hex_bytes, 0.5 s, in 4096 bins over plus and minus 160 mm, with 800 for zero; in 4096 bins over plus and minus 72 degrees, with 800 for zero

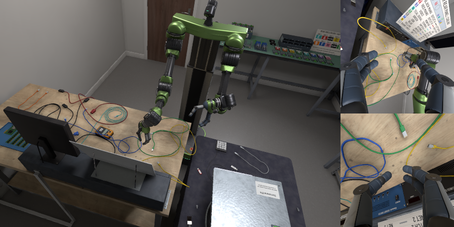R -97 1114 832, -7 97 -25, 77 -10 -63, 24, tips 0 -21 145, 12 20 146, -12 20 146. L 236 872 835, -65 63 -42, -74 -66 15, 84, tips 0 51 145, 12 -50 147, -12 -50 147. Base. Camera 2107, 6 70 71, 100 -8 0

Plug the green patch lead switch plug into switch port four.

A9696499E8258BF651CF08008008008008008008008008008027FC7FD800800800551800800800800800800800800800800800800
